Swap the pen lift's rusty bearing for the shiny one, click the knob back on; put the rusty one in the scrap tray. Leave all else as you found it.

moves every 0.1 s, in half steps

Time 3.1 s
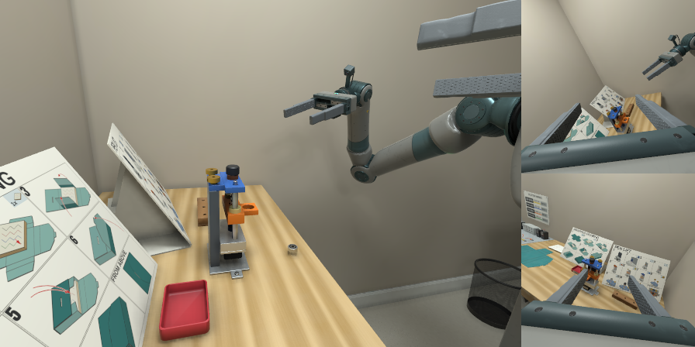C517 R524512430421530447442491581095e610562502 L552487336426507566565532569128e629504213

R445560421511516469492e421416514
R455548436511518469500e414406508
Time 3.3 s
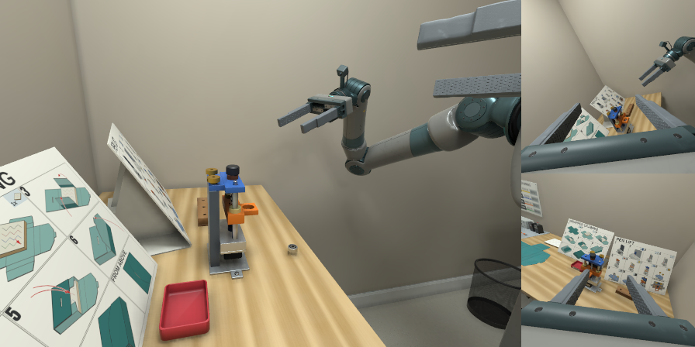C517 R519517423422539452445494583087e604555503 L552487336426507566565532569128e629504213

R468536451512520467492e415392510
R477522466510520467500
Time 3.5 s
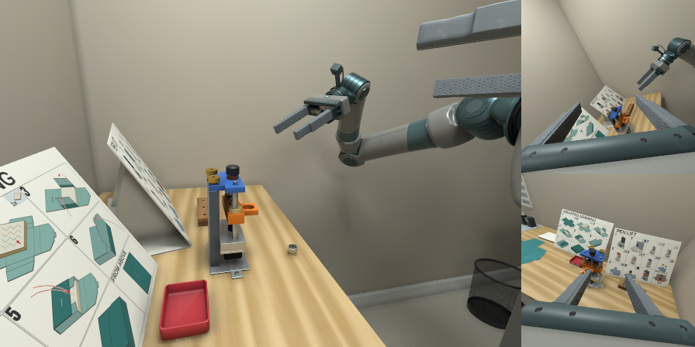C517 R516520418423549458450496587079e596546504 L552487336426507566565532569128e629504213

R483510475509518470500
R485504476508516473491
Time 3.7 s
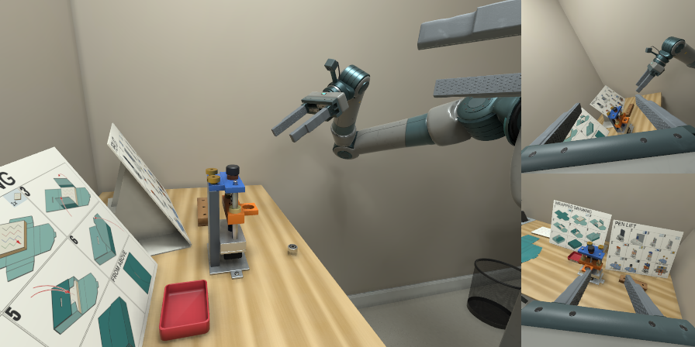C517 R514522417426557464455498589070e589539503 L552487336426507566565532569128e629504213

R480498463510516472500e386480412
R474494448509516470500e372484383
